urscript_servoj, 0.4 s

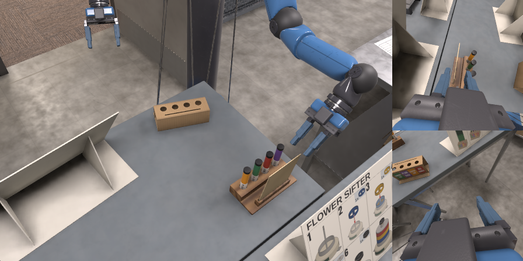R joints 17 -25 136 33 -79 -46, 395 -189 1042, 61 37 -70, 53 -85 0, 88. L joints 47 38 66 45 -90 -71, 608 555 1096, 64 -36 -68, -49 -87 0, 36. Torso joints 804. Base. Camera 1242 495 1853, -59 -22 -78, -38 92 2
servoj([0.3031, -0.4436, 2.3684, 0.5779, -1.3759, -0.8089]) # right
rq_move(17) # right
servoj([0.8272, 0.6672, 1.1528, 0.7909, -1.5765, -1.2325]) # left
rq_move(158) # left
set_torso([0.804])
set_base([0.000, 0.000, 0.0000])

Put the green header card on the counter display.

servoj([0.3044, -0.4428, 2.3674, 0.5790, -1.3769, -0.8099]) # right
servoj([0.7538, 0.7025, 0.9992, 0.7454, -1.4580, -1.2682]) # left
set_base([0.000, 0.000, -0.0005])
